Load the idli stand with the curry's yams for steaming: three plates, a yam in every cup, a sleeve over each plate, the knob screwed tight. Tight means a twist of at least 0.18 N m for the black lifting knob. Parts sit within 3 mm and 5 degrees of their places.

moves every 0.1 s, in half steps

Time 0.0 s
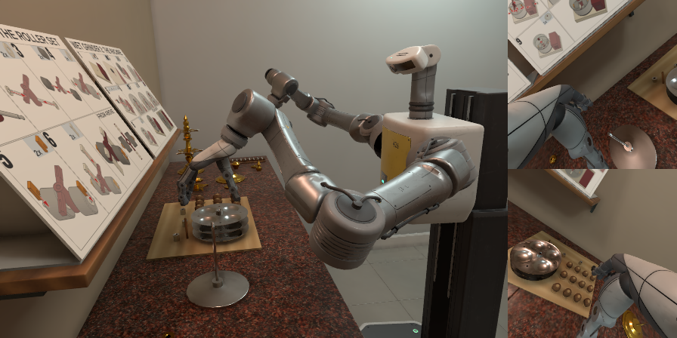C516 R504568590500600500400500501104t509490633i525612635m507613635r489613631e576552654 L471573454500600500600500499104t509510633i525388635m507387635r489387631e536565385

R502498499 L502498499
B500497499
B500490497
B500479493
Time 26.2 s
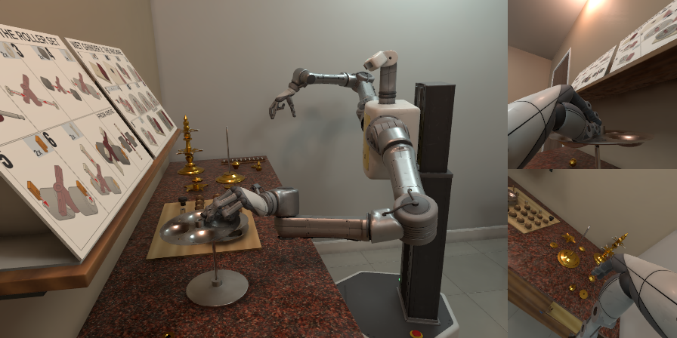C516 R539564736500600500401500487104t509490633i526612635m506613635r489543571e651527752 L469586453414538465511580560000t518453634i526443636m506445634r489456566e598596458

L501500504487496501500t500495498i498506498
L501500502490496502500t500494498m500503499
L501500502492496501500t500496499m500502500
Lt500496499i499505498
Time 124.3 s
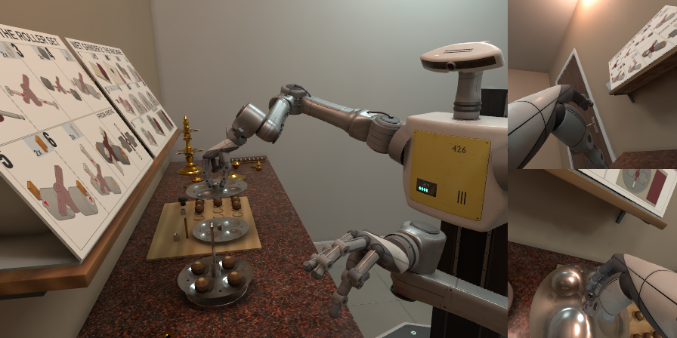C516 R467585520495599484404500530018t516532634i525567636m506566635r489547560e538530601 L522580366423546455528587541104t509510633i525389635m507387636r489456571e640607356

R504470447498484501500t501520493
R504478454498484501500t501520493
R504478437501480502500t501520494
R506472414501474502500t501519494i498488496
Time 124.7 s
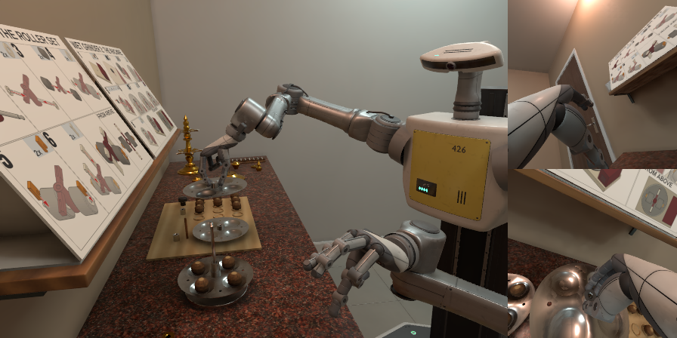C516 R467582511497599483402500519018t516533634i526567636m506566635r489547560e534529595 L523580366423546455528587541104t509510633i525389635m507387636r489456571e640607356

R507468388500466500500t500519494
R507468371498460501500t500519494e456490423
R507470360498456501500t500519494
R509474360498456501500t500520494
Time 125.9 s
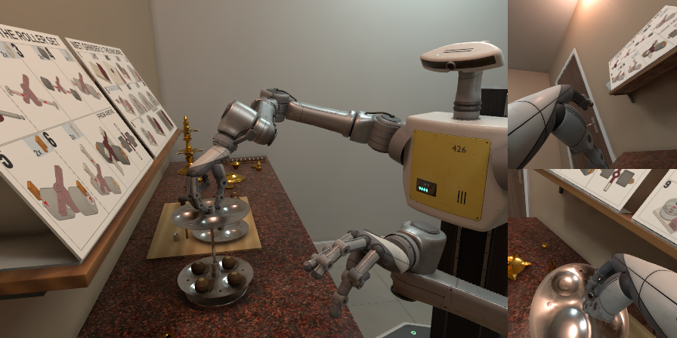C516 R470580456507598484408500461018t516533634i525567636m506566635r489547560e517531561 L523580366423546455528587541104t509510633i525389635m507387636r489456571e641607356

Rt499519494
Rt499519494
Rt499519494m500493497
Rt499519494
R501496504t499519493
Rt499519493
Rt499519494
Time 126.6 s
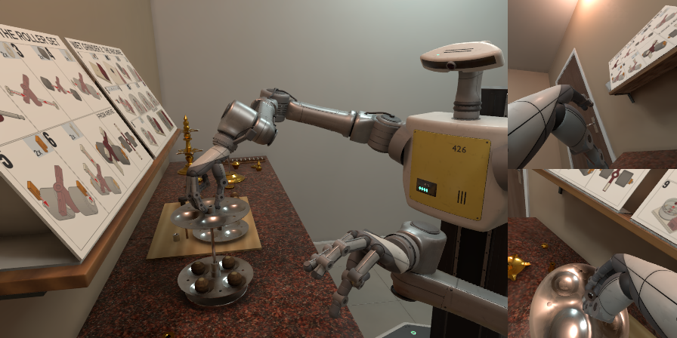C516 R469580457507598484408500461018t516533633i525567636m507566635r489547560e517531561 L523580365423546455528587541104t509510633i525389635m507387636r489456571e641607356

R503498501t499519494
Rt499519494
Rt499519494
R503502501501500502500t499519494
R502508499500500504500t499519494
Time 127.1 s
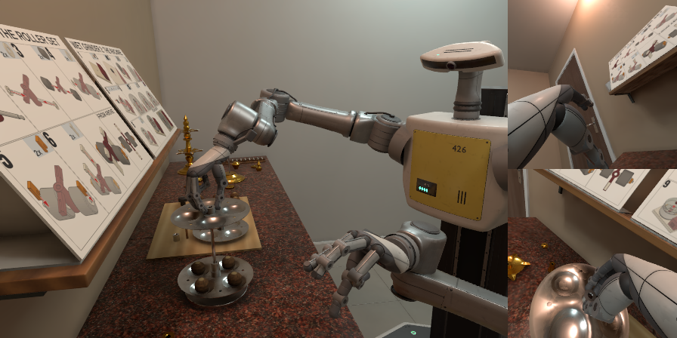C516 R469581457506599484408499461018t516532634i525567636m507566635r489547560e517531561 L523580365423546455528587541104t509510633i525389635m507387636r489456571e641607356

R502516499498500505500t499519494
R503520501t498519494
R501524504t498519494
R501530502497500499500t498519494
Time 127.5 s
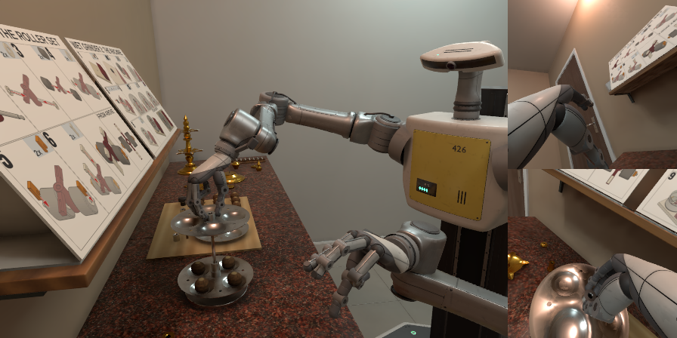C516 R469585457504598483408497461018t516532634i525567636m507566635r489547560e517534562 L523580366423546455528587541104t509510633i525389635m507387636r489456571e641607356

R503544501494500496500t498519494
R501562502493500494500t498519494
R501574504492500495500t498519494
R501578504492500495500t498519494e494546507
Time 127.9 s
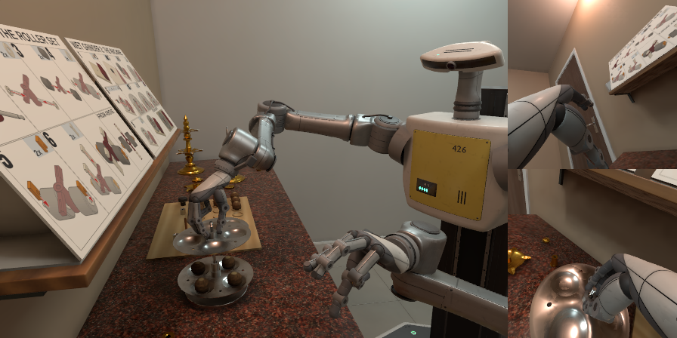C516 R469599456508597478408499461018t516532634i525567636m507566635r489547560e515541564 L523580365423546455528587541104t509510633i525389635m507387636r489456571e641607356

R501568504494500496500t498519494e495538504
R503552501497500497500t498519494e495532498
R503536501t498519494e496524495
R503528501t498519494e497516493
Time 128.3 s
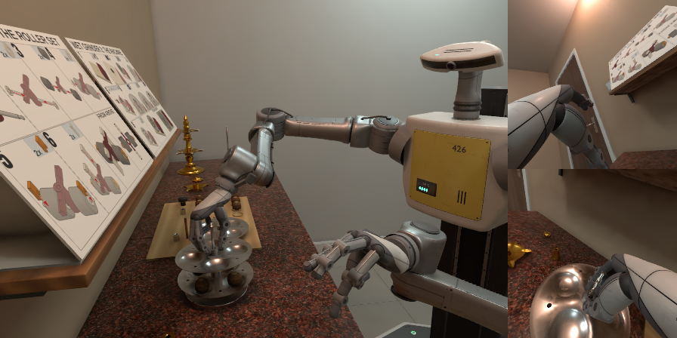C516 R469609457510597476408500461018t516532634i525567636m507566635r489547560e515547564 L523580366423546455528587541104t509510633i525389635m507387636r489456571e641607356

R503518501t498519494e497510493
R503508501t498519494e497506493
Rt499510497i499494498m500496499e498504494
R503500501t500501500i500499500m500500501
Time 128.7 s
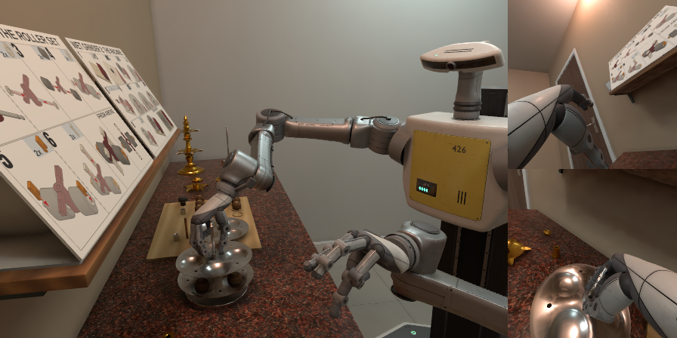C516 R469611457510597476408500461019t516532634i526567636m507566635r489547560e515548564 L523580366423546455528587541104t509510633i525389635m507387636r489456571e641607356

Rt500499500i500501500m500501500
hold
Rt500500499i500501500m500501500
Rt500499500i500501500m500502500
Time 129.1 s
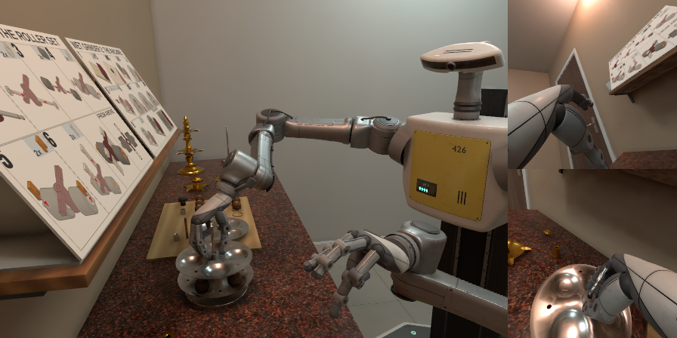C516 R469611457510597476408500461022t515530634i526569636m507567635r489547560e515549564 L523580366423546455528587541104t509510633i525389635m507387636r489456571e640607356

Rt499496500i500505500m500506500
Rt499494500i500507499m500510500r500498505
Rt499496500m500510500
Rt500499500i500503500m500506500r500499506
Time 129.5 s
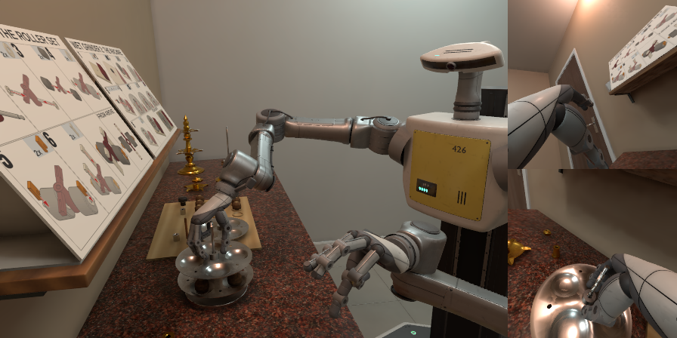C516 R469612457510597476408500461035t514525634i526576635m507578635r489545565e515549564 L523580365423546455528587541104t509510633i525389635m507387636r489456571e640607356

Rm500500501r500499506
Rr500499505
Rm500498500r500498504
Rr500499502
hold
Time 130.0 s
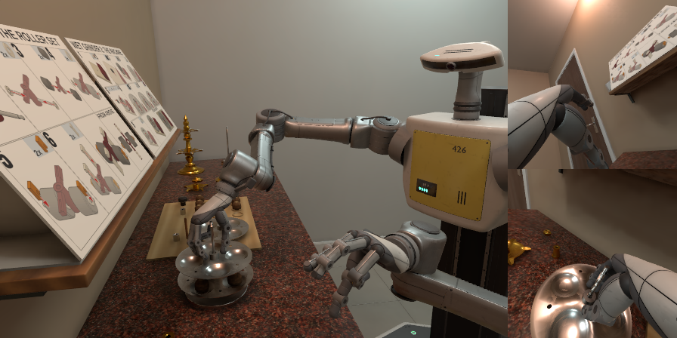C516 R469611457510597476408500461034t515526634i526576636m507576635r489543571e515549564 L523580366423546455528587541104t509510633i525389635m507387636r489456571e640607356

R503492501
R503480501
R500468506t499496500i500504499m500504500
R496460519503502501500t499493500i500507500m500507500
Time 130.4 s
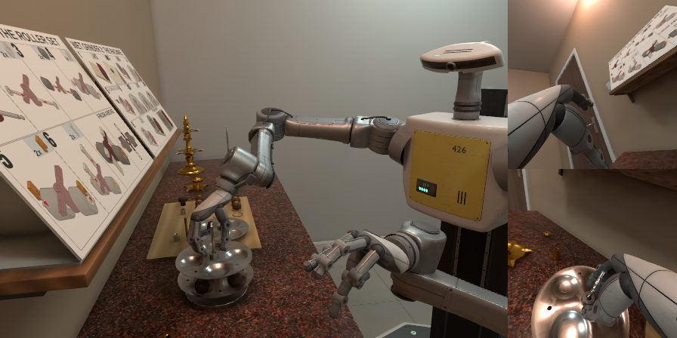C516 R469608457510597476408500461035t514525634i526577635m507577635r489543571e515547565 L523580365423546455528587541104t509510633i525389635m507387636r489456571e640607356

R492464541504506500500i500506500
R488478569504512500500
R481492597506518500500
R474498619509520501500e527486565
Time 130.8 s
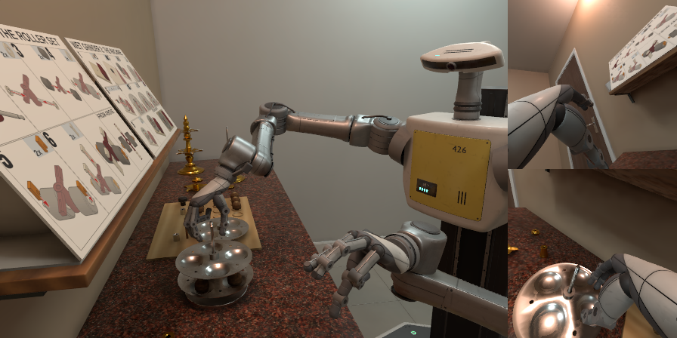C516 R466604470508597478405501469048t513519634i526583635m507583635r489543571e518543573 L523580365423546455528587541104t509510633i525389635m507387636r489456571e640607356

R472498630511522500500e531482565
R469500634511522500500e535482564
R472502635513524499500e535486559
R469502634513524499500e536486557
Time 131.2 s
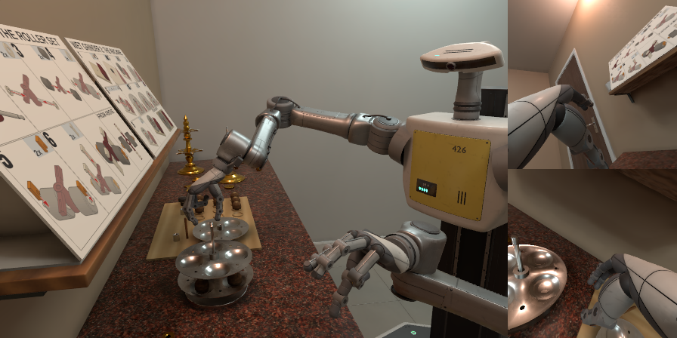C516 R460604497505599484401502484048t513519634i526583635m507583635r489543571e526540588 L523580366423546455528587541104t509510633i525389635m507387636r489456571e641607356

R471504633513524499500
R471506633511522500500
R472508635511522500500
R471510633511524500500
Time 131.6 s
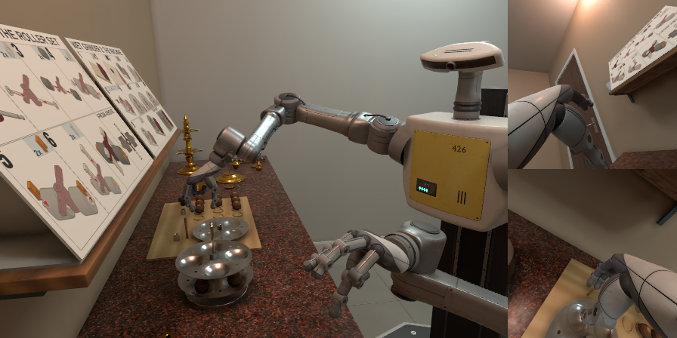C516 R454606525503600491400503501048t513519634i526583635m507583635r489543571e534538599 L523580366423546455528587541104t509510633i525389635m507387636r489456571e641607356

R471512633513524499500
R471512633513524501500
R471514631511524502500e520496520
R471516631511522502500
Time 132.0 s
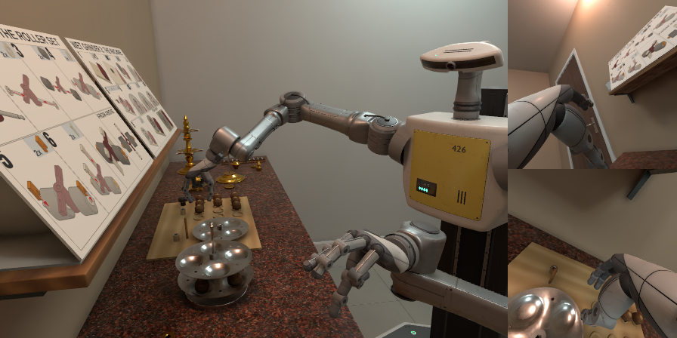C516 R447609553502600498402502518048t513519634i526583635m507583635r489543571e540538605 L522580366423546455528587541104t509510633i525389635m507387636r489456571e640607356

R472516628511522500500
R475518621511522500500
R479522602509518501500
R485534574507512502500
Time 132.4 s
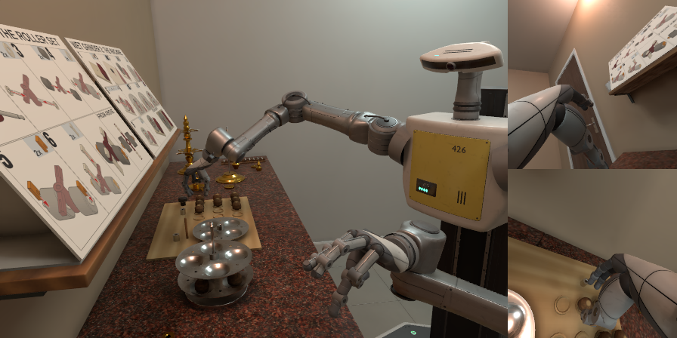C516 R442613575503600504405501531048t513519634i526583635m507583635r489543571e542539608 L522580366423546455528587541104t509510633i525389635m507387636r489456571e640607356

R491540544505508502500
R496536519
R502522506503502501500
hold
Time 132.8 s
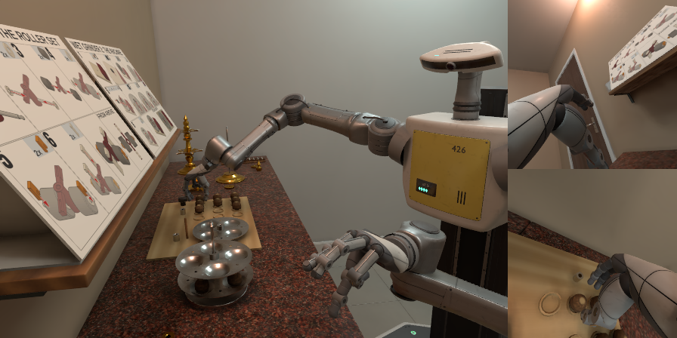C516 R440621584502600507407500536048t513519634i526583635m507583635r489543571e541541607 L522580366423546455528587541104t509510633i525389635m507387636r489456571e640607356

hold
R501496497
hold
R501502497
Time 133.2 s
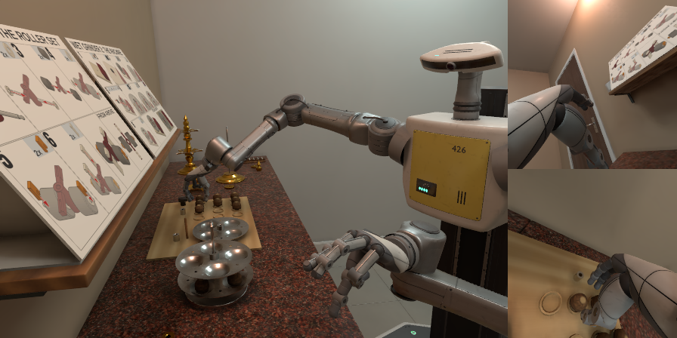C516 R440621584502600507407500536048t513519634i526583635m507583635r489543571e541542607 L522580366423546455528587541104t509510633i525389635m507387636r489456571e640607356

R503508497
R506520498t501504500i500496500m500497500
R504530500t501505500i500495500m500495500
R504534500i500495500
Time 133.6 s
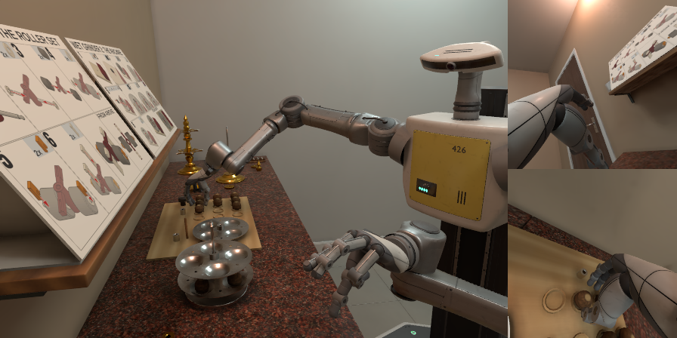C516 R440627584502600507407500536040t514523634i526579635m507579635r489543571e540543607 L523580366423546455528587541104t509510633i525389635m507387636r489456571e640607356

R503528501t501504500i500495500m500495500
R504516500i500495500m500495500
Rt500503500i500495500m500495500
Rt500503500i500495500m500495500
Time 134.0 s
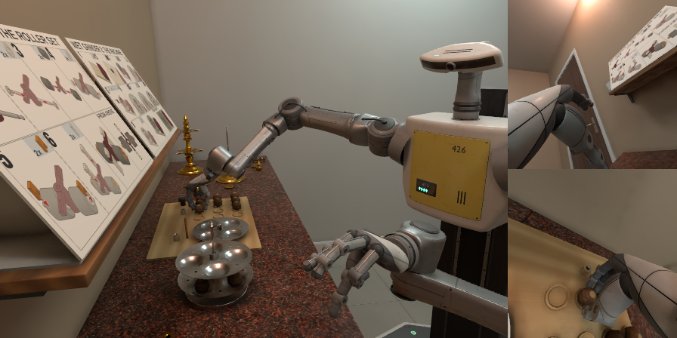C516 R441630584502600507407500536031t515526634i526573635m507573635r489543571e539545607 L522580366423546455528587541104t509510633i525389635m507387636r489456571e640607356

R502496499i500495500m500495500
Rt500503500i500494500m500495500
Rt500499500i499500500m500495500
Rt500502500i499498499m500499500
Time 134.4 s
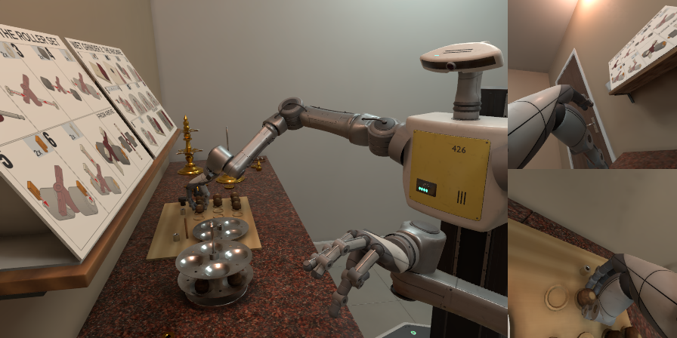C516 R440630584502600507407500536028t514525634i526570636m507568636r489543571e539545607 L522580366423546455528587541104t509510633i525389635m507387636r489456571e640607356

Rt501507499i499496499m500499499r500500499
Rt501512498i500494499m500498499r500500497
Rt501509498i500496499m500498499
Rt501509498i499494498m500496498r500500497
